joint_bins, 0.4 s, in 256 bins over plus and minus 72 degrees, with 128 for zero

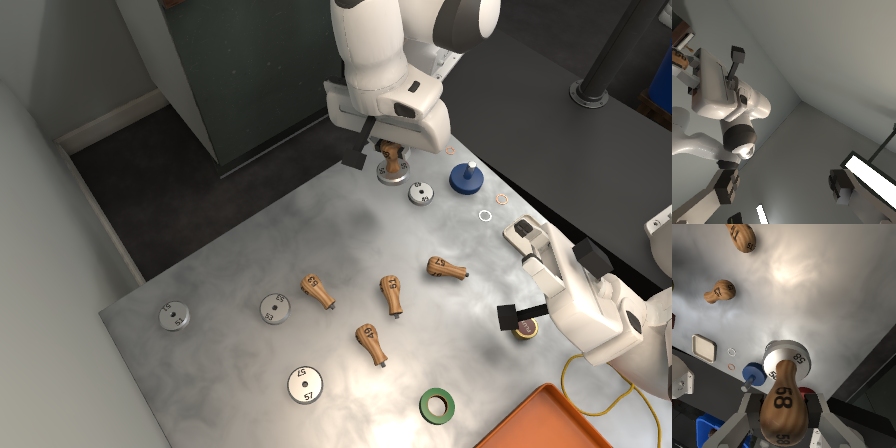R joints 15 -12 16 151 28 40 -4, 417 -124 157, -6 25 -97, 22 -94 -26, 34. L joints 1 8 0 153 112 110 -197, 470 143 256, 20 -88 43, 72 43 54, 76. Camera 822 163 796, -33 -34 -88, -71 70 0

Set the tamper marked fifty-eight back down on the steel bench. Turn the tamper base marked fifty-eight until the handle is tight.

119 136 138 138 94 112 155 74 128 128 128 128 128 128 128 244
